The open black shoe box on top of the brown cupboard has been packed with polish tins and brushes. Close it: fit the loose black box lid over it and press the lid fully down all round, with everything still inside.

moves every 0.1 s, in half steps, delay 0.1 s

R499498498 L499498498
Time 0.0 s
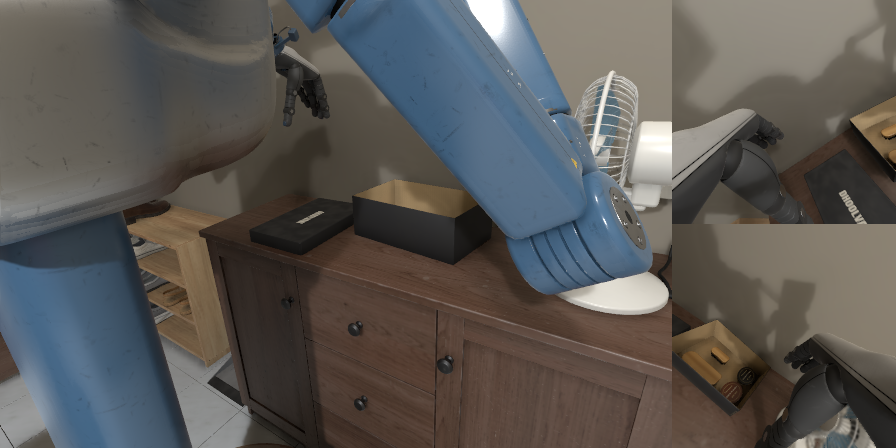C522 R563529444500600500561499579136t521485675i530648677m506649678r482650673l460647646e561550345 L476533538500600499439499421136t521516675i530351677m506351678r482350673l460353646e355517527

E494490
E480468
E465443
E457431
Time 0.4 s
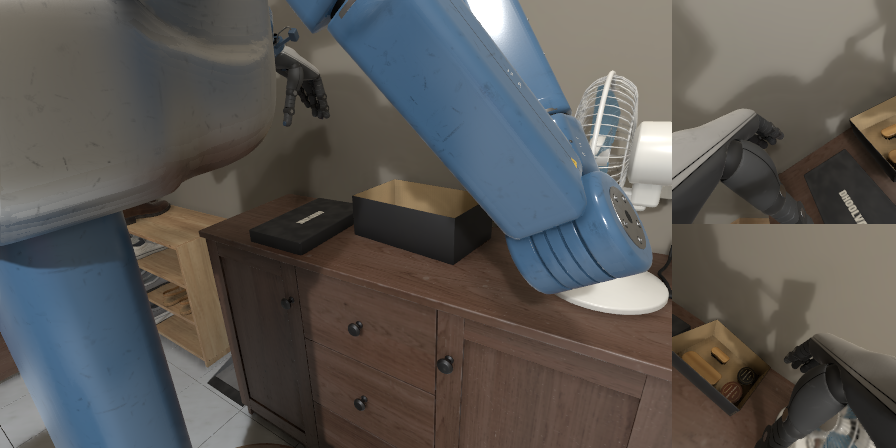C522 R563529444500600500561500580136t521485675i530648677m506649678r482650673l460647646e561550345 L476533538500600499439499421136t521516675i530351677m506351678r482350673l460353646e355517527

E464442
hold
hold
hold
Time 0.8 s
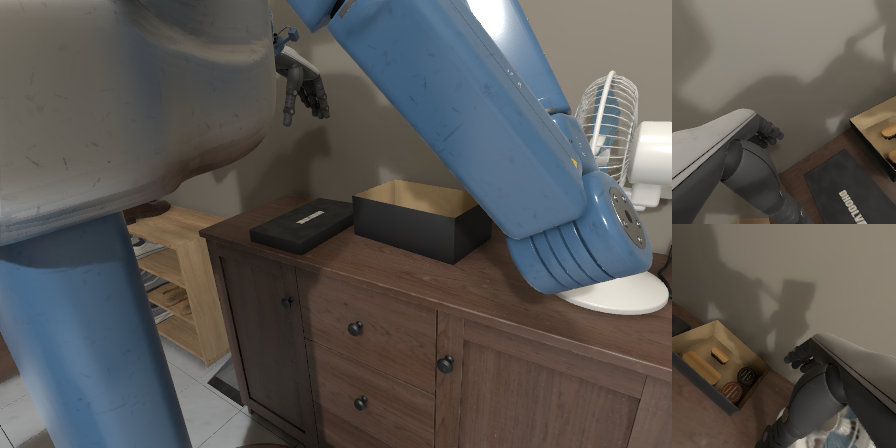C522 R563529444500600500561500580136t521485675i530648677m506649678r482650673l460647646e561550345 L476533538500600499439499421136t521516675i530351677m506351678r482350673l460353646e355517527

hold
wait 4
R499500498
Re496494493 Le499496498
Re493490488 Le497492495
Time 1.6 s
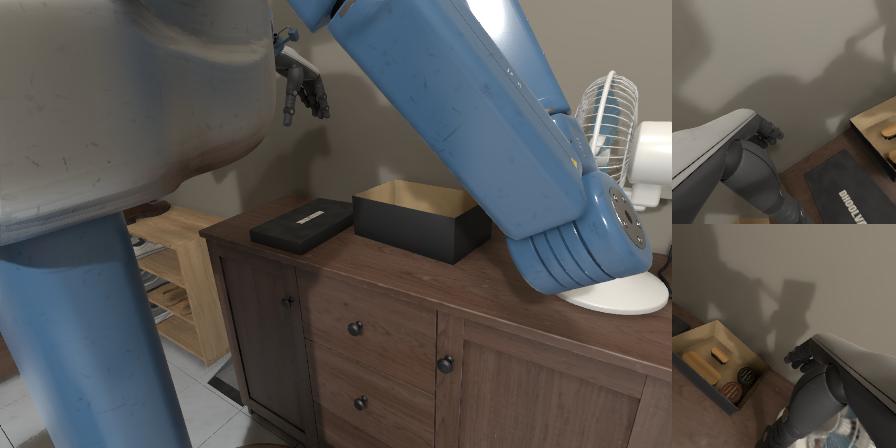C522 R563529444500600500561500580136t521485675i530648677m506649678r482650673l460647646e561550345 L476533538500600499439499421136t521516675i530351677m506351678r482350673l460353646e355516527

R498498497e488486484 L496500498e496488493
Re487486482 Le495488491
Re486484481 L499500498e495484491
Re484480477 Le495482491
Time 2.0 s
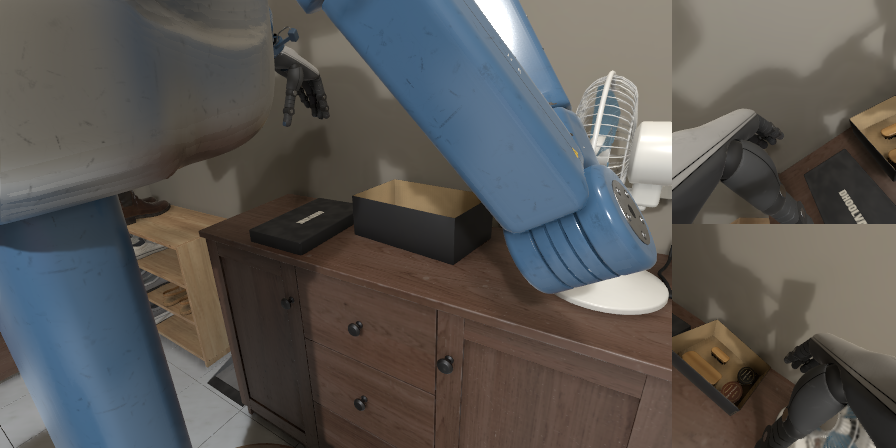C522 R563529444500600500561500580136t521485675i530648677m506649678r482650673l460647646e558547341 L476533538500600499439499421136t521516675i530351677m506351678r482350673l460353646e353513525

Re483476475 Le494480490
Re482474474 Le491478489
R498500497e480472470 Le491476489
Re480470470 Le493474488
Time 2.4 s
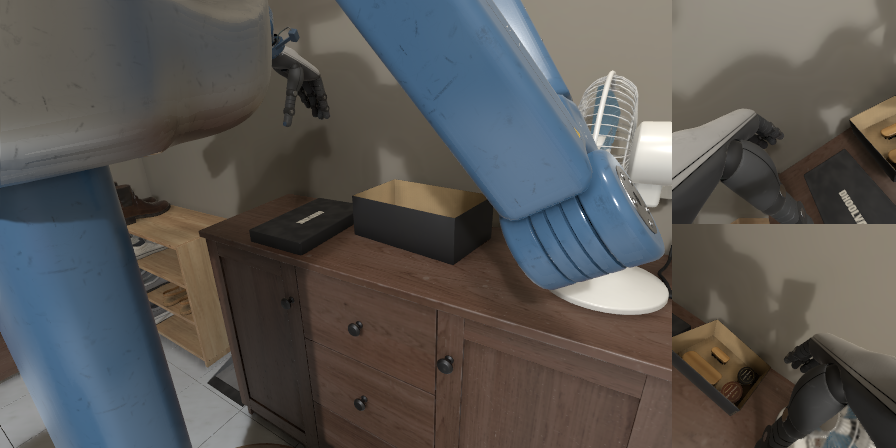C522 R563529444500600500561500580136t521485675i530648677m506649678r482650673l460647646e554541335 L476533538500600499439499421136t521516675i530351677m506351678r482350673l460353646e351508523

Re478468471 Le493474488
Re478466471 Le492472486
Re478464471 Le492470486
Re477464474 Le493470488
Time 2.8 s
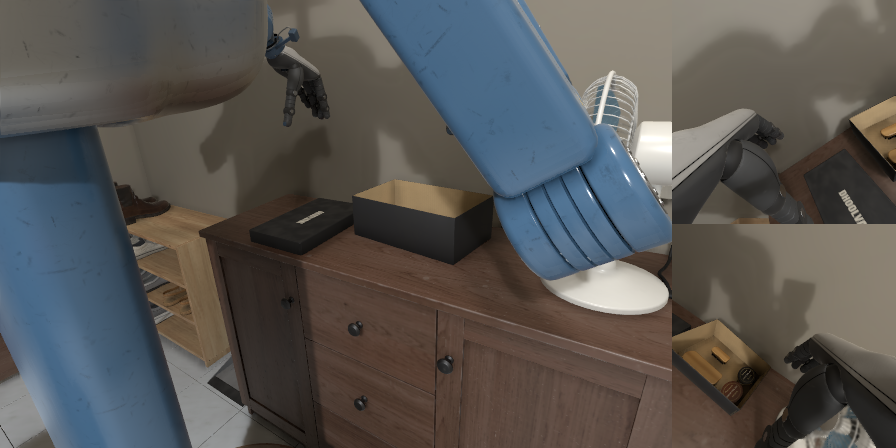C522 R563529444500600500561500580136t521484675i530648677m506649678r482650673l460647646e550533328 L476533538500600499439499421136t521516675i530351677m506351678r482350673l460353646e349502520

R498500497e477464474 Le494472487
Re478464476 Le494472487
Re479464477 Le495472489
Re480464479 Le495472489
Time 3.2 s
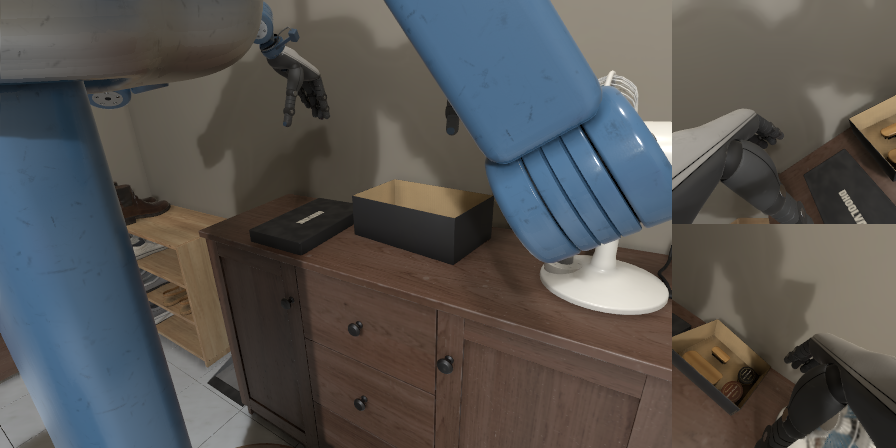C522 R563529444500600500561500580136t521484675i530648677m506649678r482650673l460647646e545525323 L476533538500600499439499421136t521516675i530351677m506351678r482350673l460353646e347495517

Re481464481 Le497472488
Re482462483 L499498498e497472488
Re482462483 Le498472489
R498498497e481462484 Le498472489
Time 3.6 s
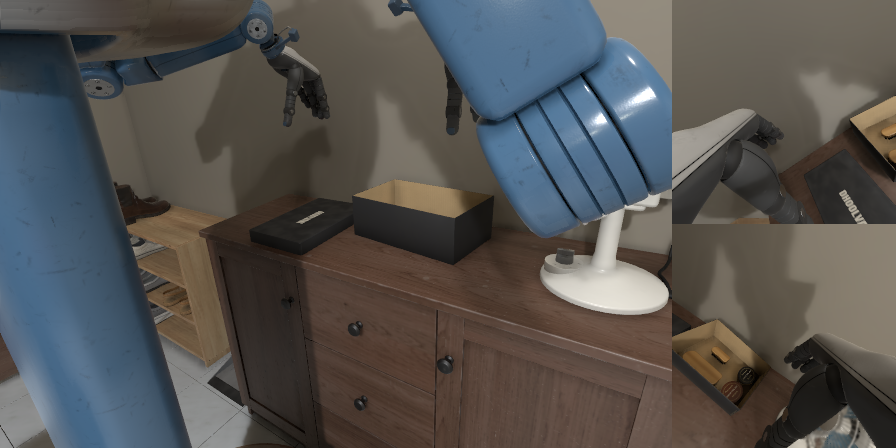C522 R563529444500600500561500580136t521484675i530648677m506649678r482650673l460647646e541517318 L476533538500600499439499421136t521516675i530351677m506351678r482350673l460353646e346489514

Re484468489 Le501476490
Re488474491 Le502480492
Re491478494 L499498498e501484495
R499496498e492482495 Le502486496
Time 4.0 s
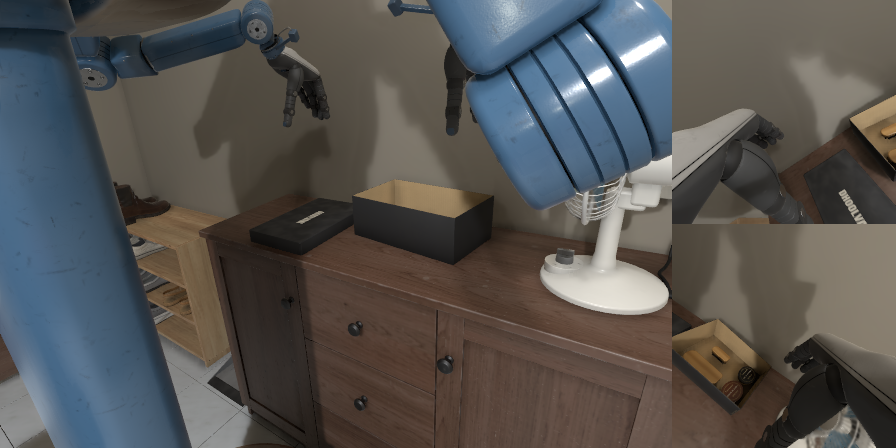C522 R563529444500600500561500580136t521484675i530648677m506649678r482650673l460647646e538511315 L476533538500600499439499421136t521516675i530351677m506351678r482350673l460353646e345484512

Re493486497
hold
hold
hold
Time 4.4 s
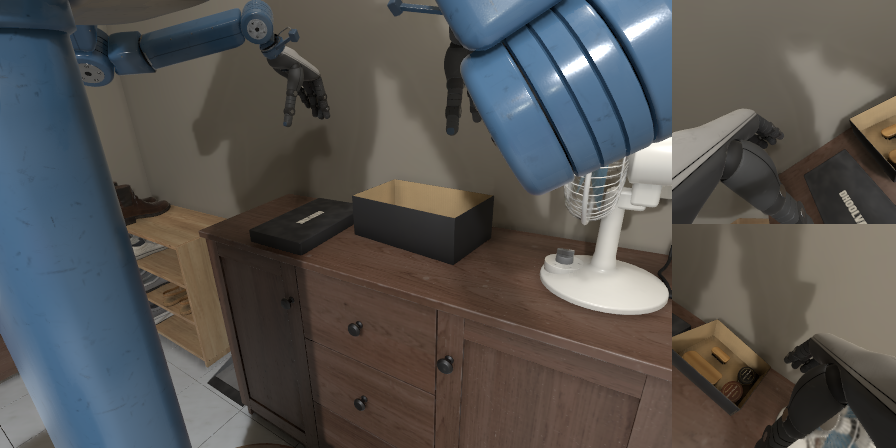C522 R563529444500600500561500580136t521484675i530648677m506649678r482650673l460647646e537509314 L476533538500600499439499421136t521516675i530351677m506351678r482350673l460353646e345482512

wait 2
Rt521512503i501508497m500503500
Rt564550497i503525488m500520497r499510497l499502499
Rt582592473i506543473m500538490r497525490l495505497
Rt554618444i506541470m501550478r494544476l489515488
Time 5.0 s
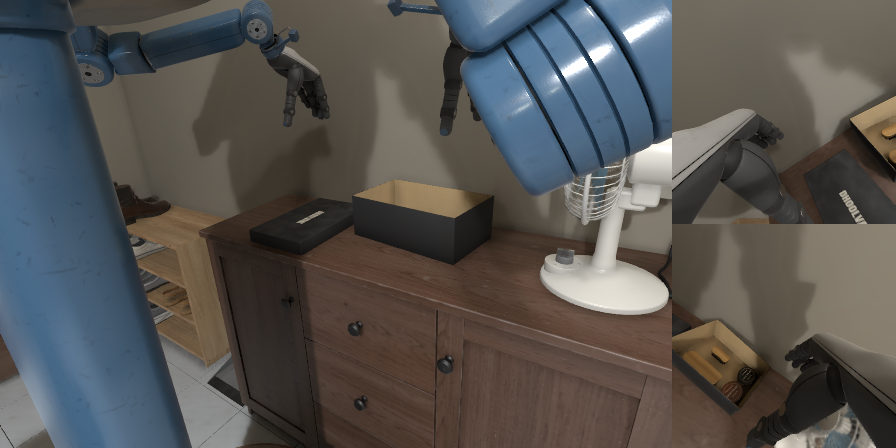C522 R563529444500600500561499579127t571516676i532666669m506664676r482657671l459648645e537509315 L476533538500600499439499421136t521516675i530351677m506351678r482350673l460353646e345482512

Rt498609436i505532470m501544473r495537477l486525477
Rt472568458i502514485m500523483r497520485l489521480
Rt472531482m500511489r498512488l494511488
Rt485509497i500500499l497504495
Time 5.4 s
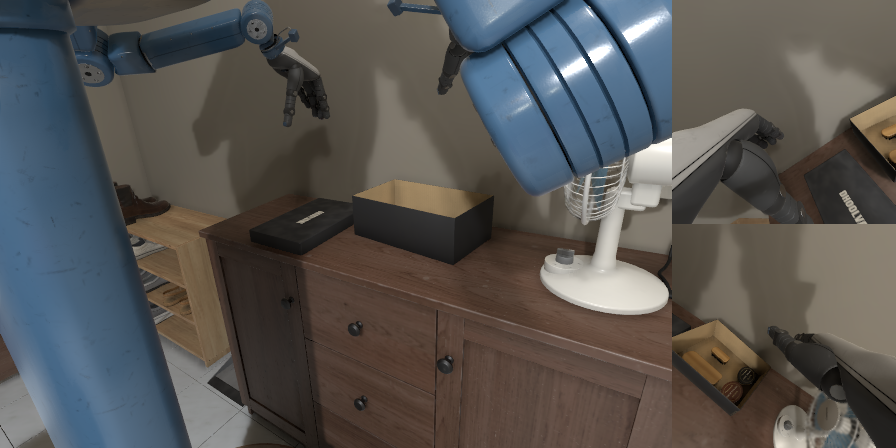C522 R563529444500600500561499579044t589642608i537701642m506714650r476699646l446670627e537509315 L476533538500600499439499421136t521516675i530351677m506351678r482350673l460353646e345482512

R496498498t493503500m500503496l499501499
R480498498499500503500i500501499 L501498497
R459498502497498507500t500501499i501506493l500500499 L503500498498500501500
R436500506494498509500l500500499 L506504499495500503500
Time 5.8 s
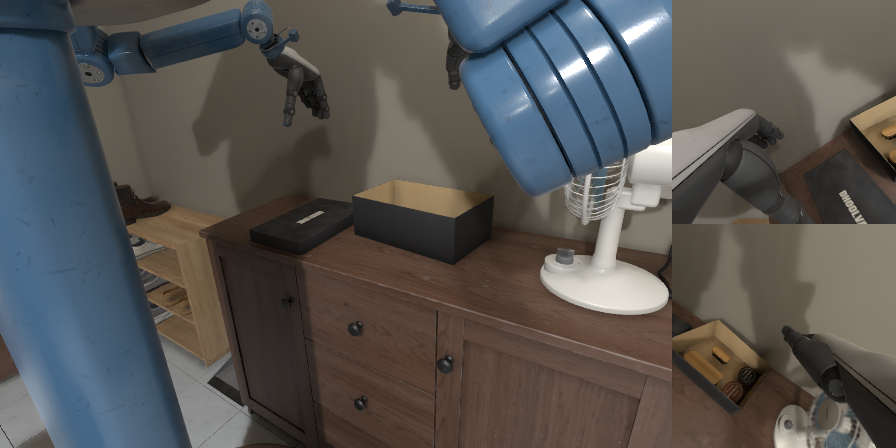C522 R561529444499600500561501579040t579647607i537699644m506717645r475706639l444670626e536510316 L476533538500600499439499421136t521516675i530351677m506351678r482350673l460353646e346482512

R416500509490498511500l499503496 L509508499493498504500
R403504510488498514500t501500499i500501498l499505494 L512510500492498502500
R396506509489496516500t502500500 L512510500492500502500
R393506509489496516500t500500499i500501499 L512512500492500502500
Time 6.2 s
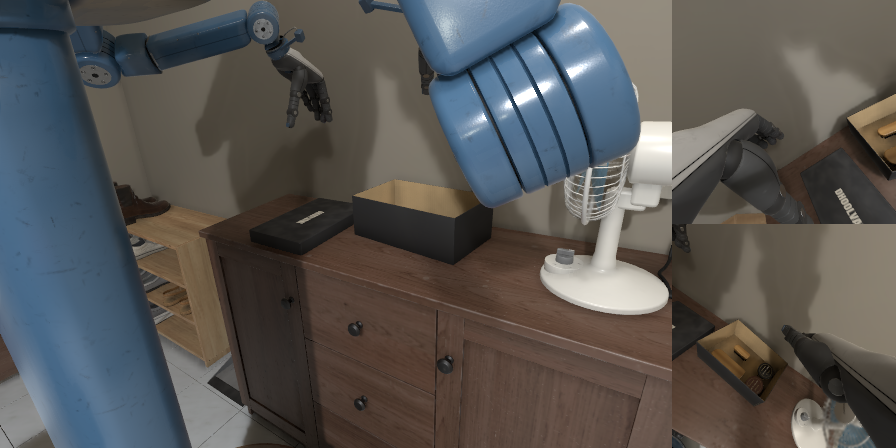C522 R542530446490599493559512580040t580647606i537700643m506718645r475706639l443674622e530515325 L478535538497600493440493420136t521516675i530351677m506351678r482350673l460353646e350484513

R392506507487498517500t499500500i500501499 L511514498492498502500
R393508509487496517500i500501498 L512516497493498504500
R391512510489496516500i501504495 L513516499495500503500
R393514509489496516500i501504495 L513518499492500502500
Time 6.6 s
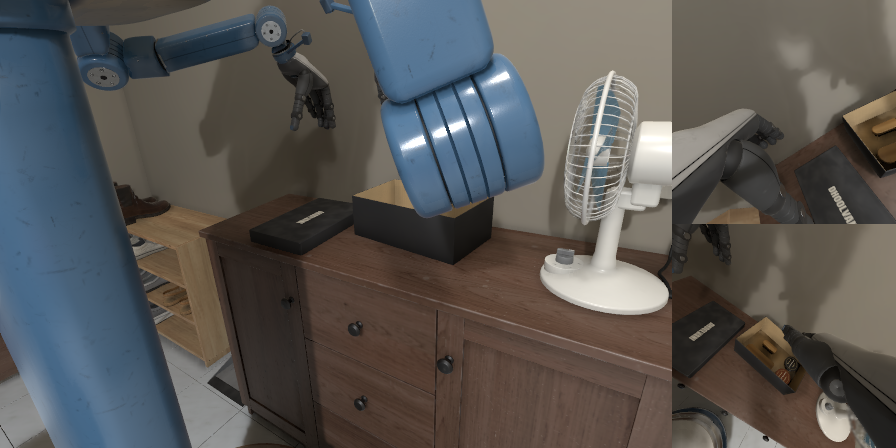C522 R518532448479597484555525580040t579647605i537700643m506718645r475706639l443675620e520521335 L481539538494599487441487421136t521516675i530351677m506351678r482350673l460353646e355486513

R393516509488498519500i501503496 L513522499492498502500
R393516509488498519500 L513522499492498502500
R395518508489496516500e449508536 L512524500495500503500
R395520508489496516500e486500532 L513526499495500503500
